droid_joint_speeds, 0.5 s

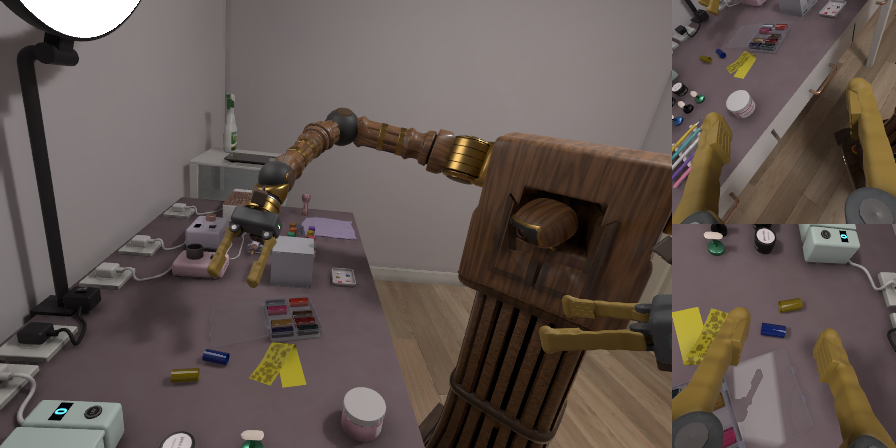R joints 111 65 52 91 109 22 -15, 609 -372 150, 68 34 -65, 47 -88 2, 58. L joints 134 36 24 112 35 -40 54, 431 87 223, -1 -90 -44, -100 1 -1, 100. Torso joints 324. Camera 939 115 464, -73 -60 -34, -66 74 11

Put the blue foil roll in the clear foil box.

[-0.53, -0.24, 0.38, -0.47, 0.43, 0.09, -0.62, 0.42, 0.00, 0.00, 0.00, 0.00, 0.00, 0.00, 0.00, 0.00, 0.000]
